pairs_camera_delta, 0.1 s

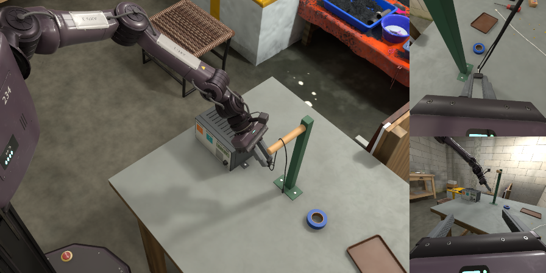R -154 406 1088, 43 -67 61, 89 20 -40, 110. L 184 69 1394, 54 76 35, -58 64 -50, 19. Base. Camera 1308, 0 -61 -79

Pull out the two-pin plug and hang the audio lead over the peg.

R: position x=+0 y=+0 z=+0 | L: position x=+5 y=+23 z=+11 rotation rx=-0.9 ry=+0.9 rz=-0.8 grip=-19 | base forward=+0 left=+0 turn_left=+0.0
